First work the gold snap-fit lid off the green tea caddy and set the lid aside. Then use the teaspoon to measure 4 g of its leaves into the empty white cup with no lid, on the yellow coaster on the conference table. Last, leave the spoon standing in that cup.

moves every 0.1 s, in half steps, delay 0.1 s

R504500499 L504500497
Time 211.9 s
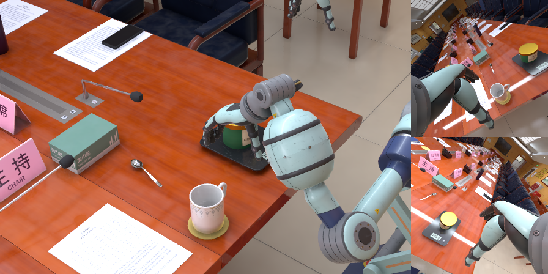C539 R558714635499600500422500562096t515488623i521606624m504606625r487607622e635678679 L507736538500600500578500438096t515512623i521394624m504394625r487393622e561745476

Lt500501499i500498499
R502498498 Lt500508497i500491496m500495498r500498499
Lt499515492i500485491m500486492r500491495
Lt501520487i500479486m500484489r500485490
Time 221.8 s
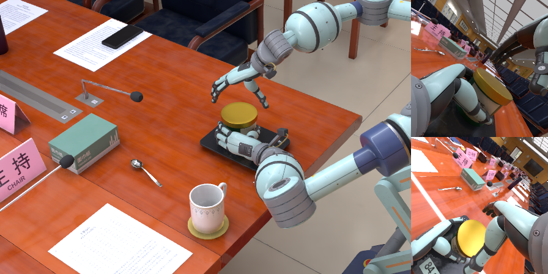C539 R511780637500600500404500528096t515474615i521620616m504621617r487621613e609727672 L512803639500525597599512497090t515506624i521399625m504403625r488403622e537761517

Lr500505500
Lt500471502r500507500
R506496497 Lm501518498
Lt500469502
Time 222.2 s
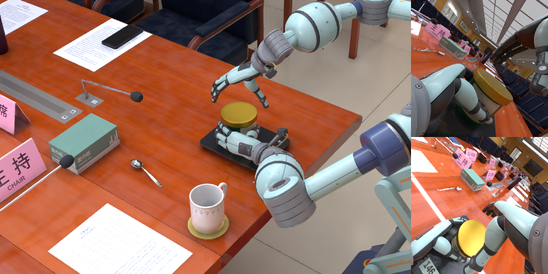C539 R511780638500600500404500528096t515474615i521620616m504621617r487621613e609726672 L512803639499525597599512497089t515507624i520400626m504405626r487406622e537761517

R506496497
hold
hold
R501518506t500501501i500497502m500498501r500498501
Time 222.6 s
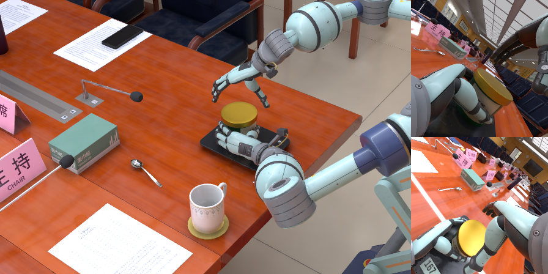C539 R512779637500600500404500528096t515474615i521620616m504621617r487621613e609726672 L512803639499525597599512497089t515507624i521400626m504405626r487406622e537761517

R500538510t500502501i500497501m500499500r500497502e495542493
R500544510t500506503i500495502m500497501r500497502e497556492
R501538504t500501500i500499501r500499501e494550489
R502532502t500501500i500499500m500499500r500499501 Lt498469502i500516502r500504500
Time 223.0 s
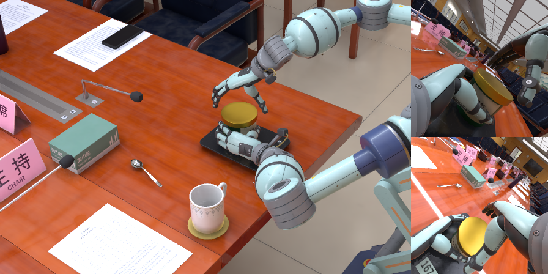C539 R511786639500600500404500528096t515476616i521617617m504619617r487619614e609732672 L512803639499525597599512497089t516507624i521400626m504405626r487406622e537761517

R504530497t500507503i500496502m500498501
R504516497t500499500i500501500m500500501
Rt500501501i500500501m500501500
Rt500496499i500503499m500500501
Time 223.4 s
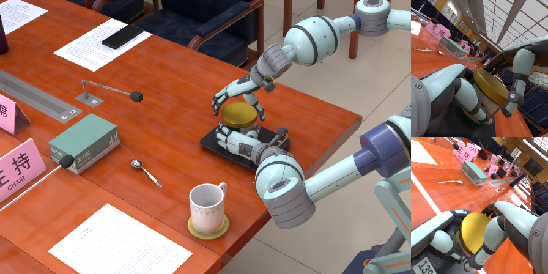C539 R511792640500600500404500528096t515481618i521614619m504617618r488618615e609736672 L512803639499525597599512497088t515507624i521401626m504405626r487407621e537761517

Rt500499500i500498501m500498501r500498501
Rt500503502i500495503m500495504r500494504
Rt500507504i500491505m500492505r500491505
Rt500510506i500489506m500490506r500489505
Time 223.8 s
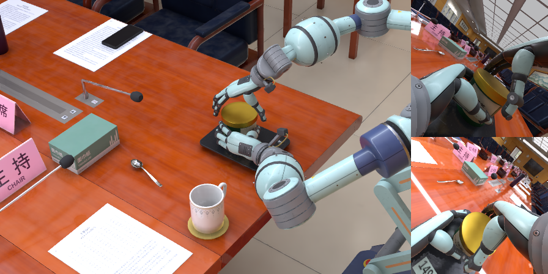C539 R511792640500600500404500528096t515478618i521615619m504616620r488616617e609736672 L512803639500525597599512497088t515507624i521401626m504405626r487407621e537761517

Rt500509504i500489504m500489503r500489503
Rt500508503i500499500m500488502r500489501 L502498498
Rt500510503i500495502m500499500r500497500 Li500513503m500517499r501504501
Rt501526505i499487504m500497501
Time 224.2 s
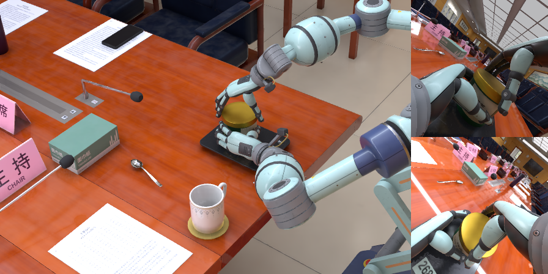C539 R511792640500600500404500528096t515485622i521607623m504603625r488602621e609736672 L512803639500525597599512497088t515507624i521402626m504405625r487407621e537761517

Rt501542504i499475506m500491501
Rt501545502i499470506m500487501
Rt501547501i499466506m500483500r500499500
Rm501482501r500496500 Lt499470502i499516502r500503500
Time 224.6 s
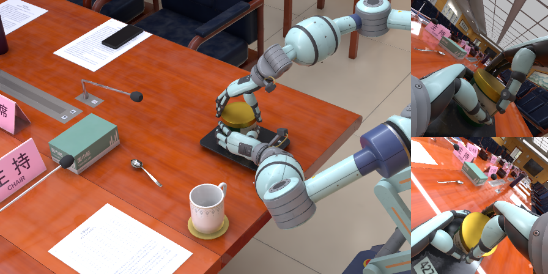C539 R511792639500600500404500528096t515491624i522608623m504605625r488602621e609736672 L512803639499525597599512497089t515507624i521399626m504405626r488407622e537761517

hold
Rr500492501
hold
hold
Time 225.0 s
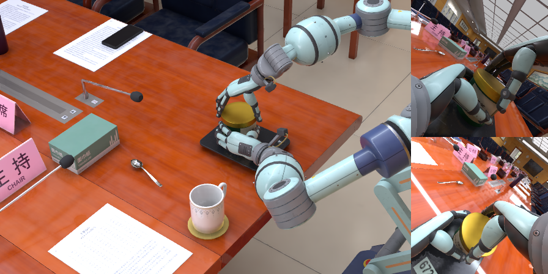C539 R511791639499600500404500528096t515490624i522607624m504604626r487600621e609736672 L512803639500525597599512497088t515507624i520401626m504405626r487407622e537761517

R504500501
R504496501
R502490500
R502486500
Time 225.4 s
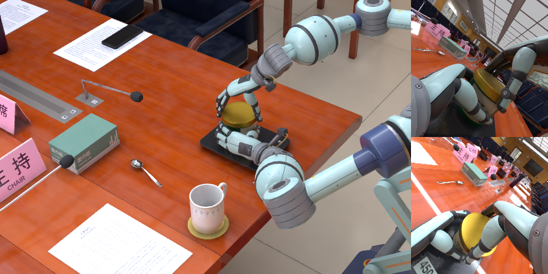C539 R511791639500600500404500528096t515490624i522606624m504604626r487599621e609736673 L512803639500525597599512497088t515507624i520401626m504405626r487407622e537761517

R504484499
R504482499
R504476499i496473504m501483500r502494501 Li500512502r500503500
R502470498
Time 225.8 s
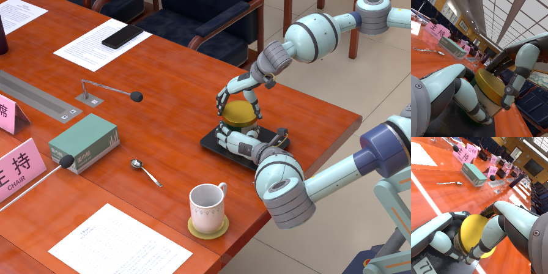C539 R511789640500600500404500528096t515490624i523602626m504602626r487598622e609734673 L512803639500525597599512497087t514506624i521403626m504405626r488408622e537761517

R502466498t502548500i498476502m500488499r501495500
R506470497t503528490i500469494m500478497r500497500 Lt503469503i500508501
R508478497t502516490i500471493m500478497 Lt503467503i499512502m499514499r500504500
R508492497t499475501i501502497m500494500r499489499
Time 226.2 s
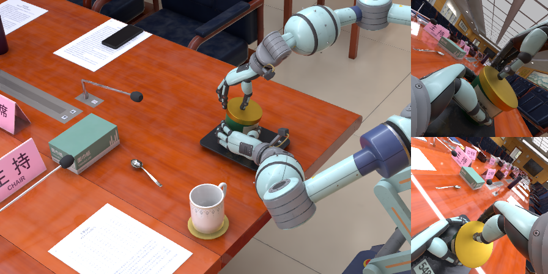C539 R510782640500600500404500528036t516536625i520585628m504588626r488592622e609730672 L512803639500525597599513497087t513508624i521405627m505406626r488408622e537761517

Rt498464505i501517500m500508501r499493499
Rt498464505i501523502m500515501r499498499
Rt499479500i500514500m500513500r500507500
R504498499t500486500i500512500m500512500r500510500
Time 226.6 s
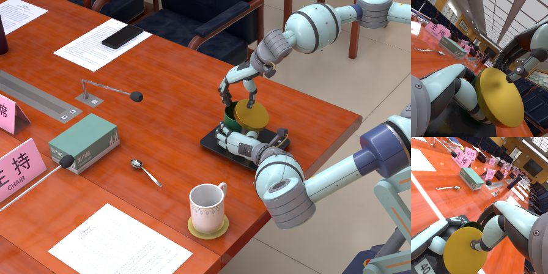C539 R511781640500600500404500528052t515514624i521582625m504581625r487584621e609730673 L512803639500525597599512497087t516506625i520403627m503405626r488409622e537761517

Rt500488500i500511500m500512500r500511500
Rt500491500r500508500
Rt500495500
hold
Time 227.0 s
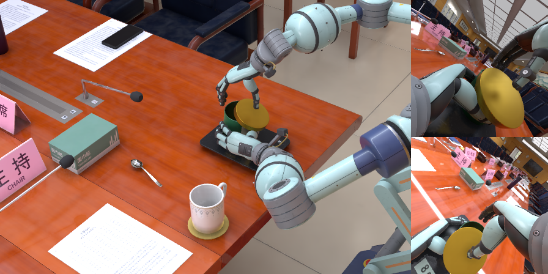C539 R511781640500600500404500528083t515498624i521596625m504596625r487596622e609730673 L512803639500525597599512497087t516506625i520403627m503405626r488409622e537761517

hold
hold
hold
hold
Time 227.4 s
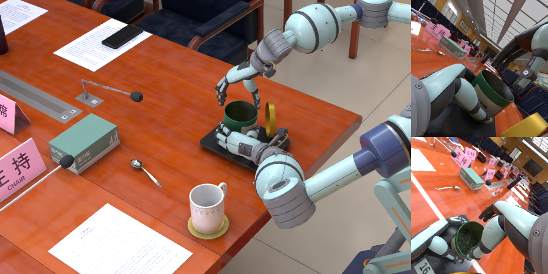C539 R511781640500600500404500528086t515496624i521597625m504597625r487598622e609730673 L512803639500525597599512497087t516506625i520403627m503405626r488409622e537761517

hold
Rt500497500i500503500m500503500r500503500
Rt500494499i499504500m500506500r500506500
Rt500491499i500509499m500509500r500508500
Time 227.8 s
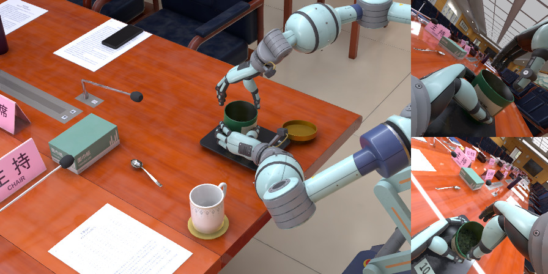C539 R511781640500600500404500528086t515496624i521597625m504597625r487598622e609730673 L512803639500525597599512497087t516506625i520403627m503405626r488409622e537761517

Rt500490497i500510497m500511498r500511498
Rt500490495i500512495m500511496r500511495
Rt500490495i500511494m500511494r500510495
Rt498493496i500508495r500507495
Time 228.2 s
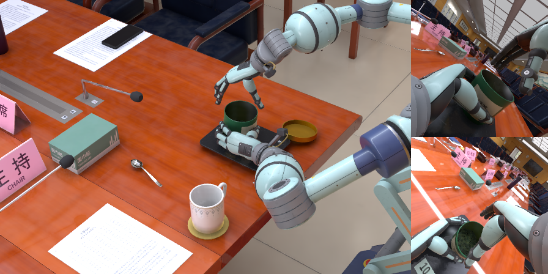C539 R511781640500600500404500528096t515484621i521609623m504610623r487610620e609730673 L512803639500525597599512497087t516506625i520403627m503405626r488409622e537761517

Rt500496497
Rt499498498
Rt501499499
hold
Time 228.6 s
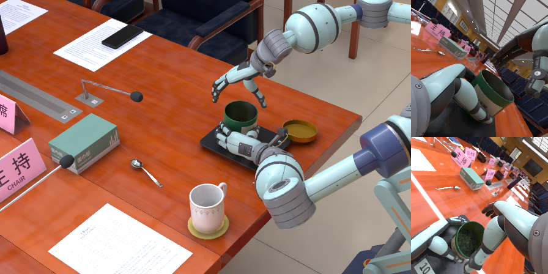C539 R511781640500600500404500528096t515477617i521617618m504617619r487617615e609730673 L512803639500525597599512497087t516506625i520403627m503405626r488409622e537761517

Rt501500500
hold
hold
R535498503500504500500t499498498i500502498m500502498r500502499 Lt500484502i500507501m500508499r500502500
R566496508500508500500 Lt501500500i500501500m500501500r500501500
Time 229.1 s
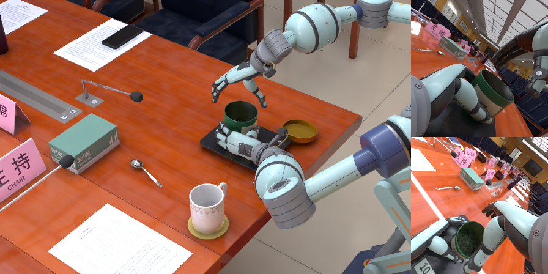C539 R511781640500600500404500528096t515477617i521617618m504617619r487617615e609730673 L512803639500525597599512497087t516506625i520403627m503405626r488409622e537761517

R587494515500512500500t500498499 Lt500501500i500499500m500499500r500499500
R598496517500514500500
R602500516500514500500 Lt500499500i500499500m500498500r500498500
R602504516502514498500 Lt500501499i500498499m500497500r500497500
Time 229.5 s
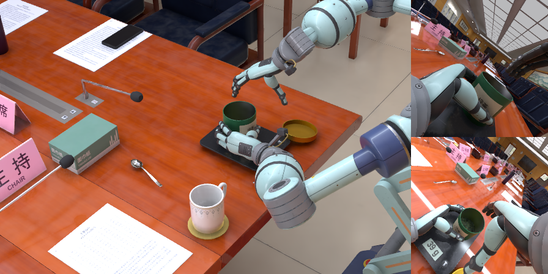C539 R528780643499600500407499536096t515475616i521619616m504619617r487619614e618728686 L512803639500525597599512497090t516508624i520401626m503404626r488408622e537761517

R598514515502514498500 Lt500505498i500494498m500493500r500493500
R589528512500514498500 Lt499508497i500490496m500488498r500491500
R576544508500516498500 Li501488495m501490498r500486499
R563556504500516498500 Li501492496r500489498
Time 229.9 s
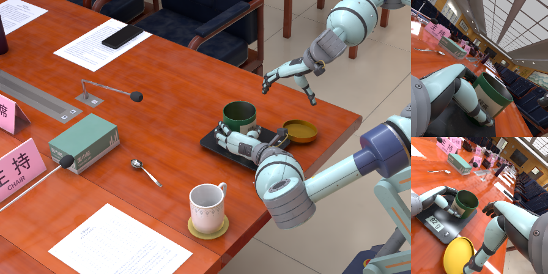C539 R548784646499600500411499546096t515475616i521619616m504619617r487619614e627728696 L512803639500525597599512497096t516511623i520399626m503397626r487402622e537761517

R551558504500512498500 Li501495498
R541550502500510498500 Lr500497499
R524528500
hold
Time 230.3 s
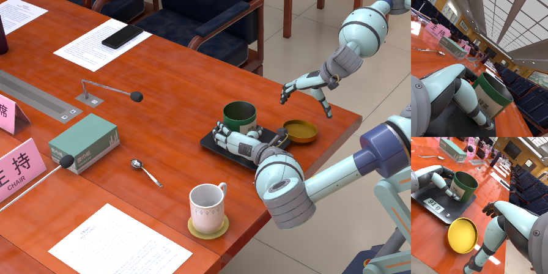C539 R560796648500600500416500554096t515475616i521619616m504619617r487619614e631735699 L512803639500525597599512497096t515515621i521395624m504391624r487391620e537761517

hold
hold
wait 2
R500500498
hold
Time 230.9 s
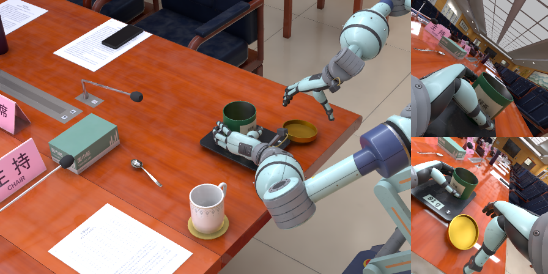C539 R560797648500600500416500555096t515475616i521619616m504619617r487619614e631736699 L512803639500525597599512497096t515515621i521395624m504391624r487390620e537761517

hold
hold
R497510494495508507500t500503501i500498502m500497502r500498502 L503498508
R491522491488516512500t500504501i499500500m499500500 L505498517
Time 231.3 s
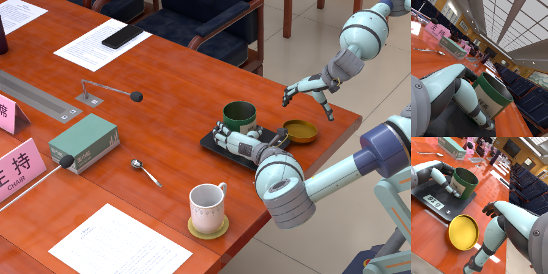C539 R560797648500600500416500555096t515475616i521619616m504619617r487619614e631736699 L512803639500525597599512497096t515515621i521395624m504391624r487390620e537761517

R486528488484518515500t500511504i500495502m500497501 L504498524
R486528488486518514500t500501501i500498501m500499501 L503498522t500499501i500503501m500502501r500502501
R490530489489514510500t500504502i500496502m500498501 L504498512t500495502i500506501m500505501r500505502
R495530491495508505500t500510503i500493503m500496501 L503498504t500492503i500509501m500508501r500508502
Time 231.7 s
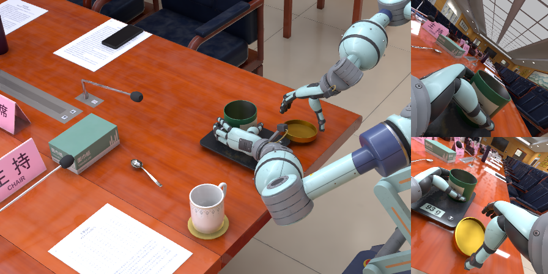C539 R556804645489599490425498566096t515481619i521616618m504617618r487617616e631743698 L512803644500525597599512497096t515515622i521397625m504392624r487391620e537762521

R497528492t500496499i500502500m500500501 Lt500498501i500503500m500510501r500510501
R497526494498500502500t500498499i500502499 Li500495499m500511501r500511500
R499516496t500491497i500504499 Lt500495501i500499500m500501500r500505500
Lt500482504i500508502m500503500r500502500
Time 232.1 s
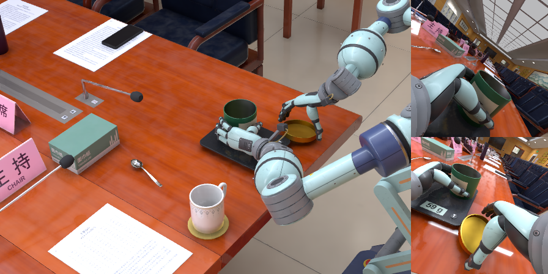C539 R555810644487598488427499568096t515481619i521615618m504616620r487617616e631748697 L512803644500525597599512497096t515513623i521399625m504404626r487403622e536763522

Lt501470504i500518502m500505500r500501500
R504498497t500501501i500498501m500498501r500497502 Lt501470504i500519502m500508500r500502500
Rt500506503i500495503m500494503r500493504 Lt501470503i500521501m500510500r500503500
Rt500509505i500492505m500491505r500490505 Lr500504500
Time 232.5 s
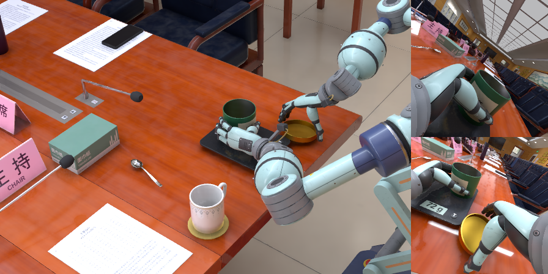C539 R555810644486598488426498568096t515478618i521616618m504616620r487617616e631749697 L512803644500525597599512497090t515506625i521400625m504403625r487404622e536763522

Rt500510505i500490506m500489505r500489504 Li499521501
Rt500505502i500493503m500495502r500495502
Rt500505502i500493503m500495501r500497501 Li499521502r500504500
Rt500502500i500499500m500499500r500496500
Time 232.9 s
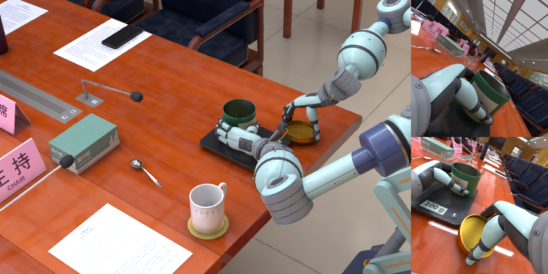C539 R555810644486598488426498568096t515487623i521605625m504606625r487605621e631749697 L512803644500525597599512497089t515506625i521401625m504403625r487407622e536763522

Rt500514504i500496501m500496501r500495500
Rt501524505i500489503m500493501
Rt501529504i499486503m500491501
Rt501527504i499485504m500490501
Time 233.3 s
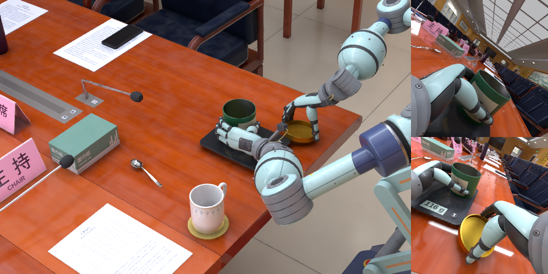C539 R555810644486598488426498568096t515490624i521605624m504605625r487601621e631749697 L512803644500525597599512497089t515507625i521401625m504403625r487407621e536763522

Rt500525503i499484504r500499500
Rt500522503i499485504r500495501
Rt500520503i500487503m501491501 Lt499471503r501504500
Rt500517503i500489503m501493501r501497501
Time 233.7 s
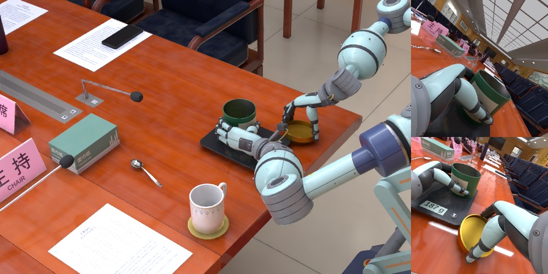C539 R555810644486598488427498568096t515491624i521605625m503604625r487600622e631749697 L512803644500525597599512497089t515507625i521401625m504403625r487407621e536763522

Rt499515503i500492503m501494501r501499500
Rt499513503i499493502m501496500
R504498497t499511502i499495501m501497500r500501500 L502494498
R505484503502500498500 L502476498498500502500
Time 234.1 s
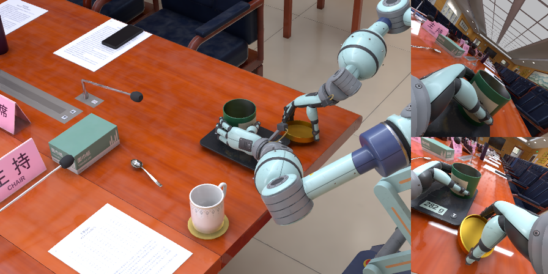C539 R555810644486598488427498568096t515489623i521604625m504604625r488599622e631749697 L512803644500525597599512497089t515507625i521401625m504404625r488408621e536763522

R508470513504500497500t500509502i499496501 L502456498495502507500
R516474536507500493500t500506501i500497501m500498500 L501456496487506522500
R523488557512500488500t500503501i500498501 L499466492479512534500
R524498565514500486500t500504501i500497501 L497472492474514541500
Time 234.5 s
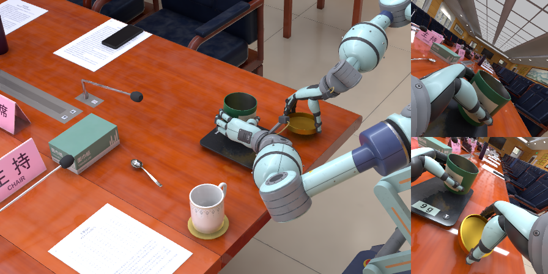C539 R557806650491599492426499568096t515490623i521605624m504605625r488600622e633745699 L512796643499532595597523493089t514507624i521401625m504404625r488408621e535758520

R522506561514500486500t500509503i499494502m500495501e523492519 L497474492473514545500
R516520540508500489500m500496501e513508508 L499476492471514545500
R509528517505500495500t501513503i499492502m500493500 L499474492470514543500
R505518503t501515503i499491502m501493500 L499474492470514543500
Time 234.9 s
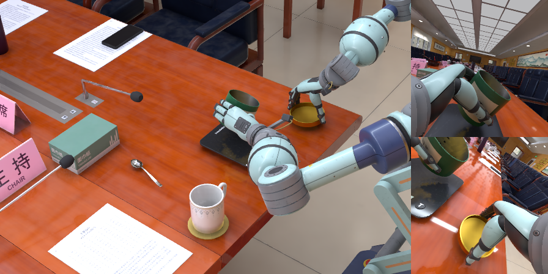C539 R561809661500600499426500568096t515489623i521604625m504604625r488600622e637742703 L511791642495551586583550475089t514507624i521401625m504404625r488408621e534751517

Rt501523504i499487503m501490500r500498500 L499476492471514545500e490464512
Rt500527504i499486503m501490501 L499476492471514545500
Rt500519504i499490503m501492501 L501476494472514543500
Rt499513503i500492502m501494501 L501476494472514543500
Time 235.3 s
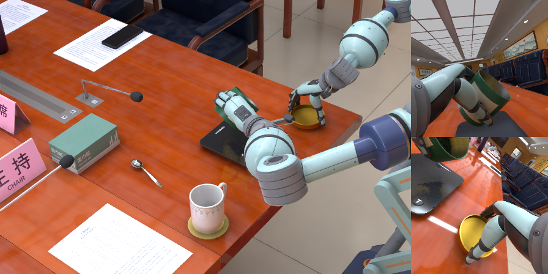C539 R562810662499600500426499568096t515490624i521604625m504604625r488599622e637743703 L509787640483566574559567454089t514507624i521401625m504404625r488408621e533742515

Rt499509503i500494502m501495501r500499500 L501476492470514543500t501471503r500504501
Rt499512503i499493502m501494501 L501480492474512539500
Rt500522504i499492502m501493500r500498500 L501484494481510531500
Rt501523505i499491502 L501490496489506518500
